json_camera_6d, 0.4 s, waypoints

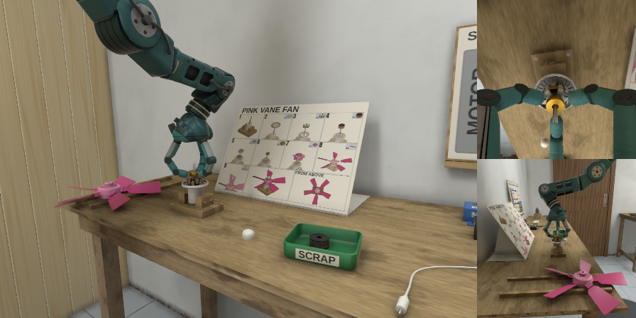R -110 44 771, 3 99 16, 97 -7 25, 37, tips 0 -27 137, 23 13 136, -23 13 136. Base. Camera 1035, -3 -99 -16
{"arm": {"position": [-0.110, 0.044, 0.771], "rotation": [-0.255, -0.150, 0.955, 0.966, -0.075, 0.246], "gripper": 0.037, "thumb": [0.000, -0.027, 0.137], "index": [0.023, 0.013, 0.136], "middle": [-0.023, 0.013, 0.136]}, "base": [0.000, 0.000, 0.000]}

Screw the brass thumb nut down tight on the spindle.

{"arm": {"position": [-0.110, 0.043, 0.771], "rotation": [-0.942, -0.029, 0.334, 0.334, -0.163, 0.928], "gripper": 0.037, "thumb": [0.000, -0.027, 0.136], "index": [0.022, 0.013, 0.136], "middle": [-0.023, 0.013, 0.136]}, "base": [0.000, 0.000, 0.000]}
